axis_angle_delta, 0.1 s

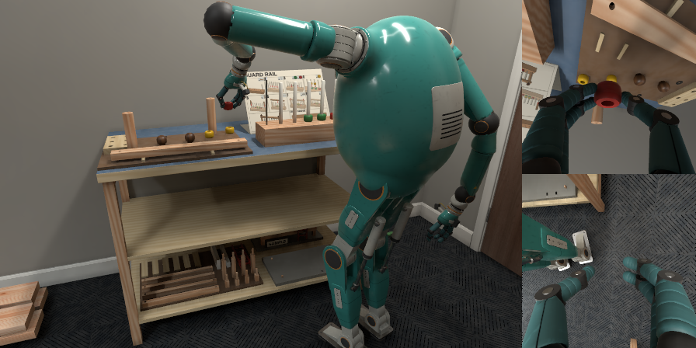R -99 -324 413, 30 13 -94, -24 -95 -21, 39, tips 0 -29 145, 12 28 147, -12 28 147. L 497 305 980, 55 -1 -84, 2 100 0, 31, tips 0 24 145, 12 -24 147, -12 -25 147. Base. Camera -697 1055 1237, 74 -56 -37, -61 -79 -1

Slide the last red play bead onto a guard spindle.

right position: 0.0 0.0 0.0; gripper: 4.0; thumb: 0.0 0.0 0.0; index: 0.0 0.0 0.0; middle: 0.0 0.0 0.0
left position: -2.6 -4.6 3.2; rotation: 0.00 0.00 -1.00 3.0; gripper: 1.7; thumb: 0.0 -0.9 -0.3; index: 0.0 0.6 -0.1; middle: 0.0 0.8 -0.2
base: 0.0 0.0 0.0
